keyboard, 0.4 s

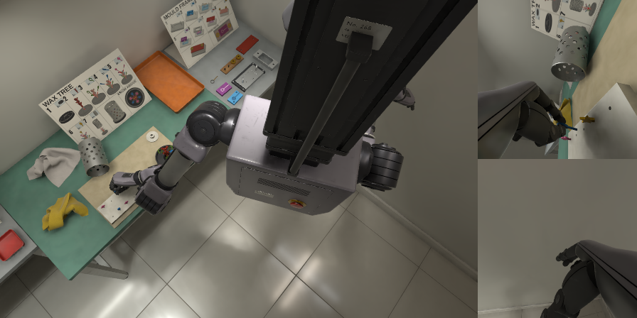R 718 1159 767, 3 100 6, 95 -4 32, 96, tips 15 -12 123, 26 105 124, 5 106 125, -16 106 122, -40 102 103. L -485 1360 419, -53 69 -50, 84 34 -42, 0, tips 14 -38 124, 21 -52 126, 5 -44 67, -12 -41 60, -27 -38 54. Base. Camera 1432, 4 92 39, 100 -4 0

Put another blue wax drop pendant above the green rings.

L> d5 r11 w9 k3 l1
